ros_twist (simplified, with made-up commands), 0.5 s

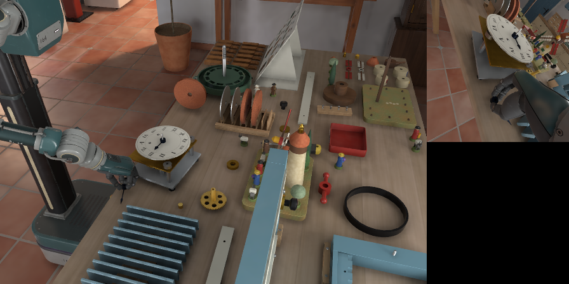R 491 -324 835, -1 -1 -100, 76 65 -1, 9, tips 15 34 124, 24 59 125, 6 57 125, -11 43 56, -22 42 51. Base. Camera 968 -1025 1622, -21 76 -62, 97 25 -2

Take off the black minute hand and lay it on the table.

twist: {linear: {x: 0.000, y: 0.000, z: -0.035}, angular: {x: -0.01, y: -0.01, z: 0.00}}
gripper: {position: 0.011}
thumb: {thumb_x: -0.002, thumb_y: -0.020, thumb_z: 0.005}
index: {index_x: 0.002, index_y: 0.012, index_z: 0.002}
middle: {middle_x: 0.000, middle_y: 0.009, middle_z: 0.004}
ring: {ring_x: 0.000, ring_y: 0.000, ring_z: 0.000}
little: {little_x: 0.000, little_y: 0.000, little_z: 0.000}
cmd_vel: {linear: {x: 0.000, y: 0.000}, angular: {z: 0.000}}
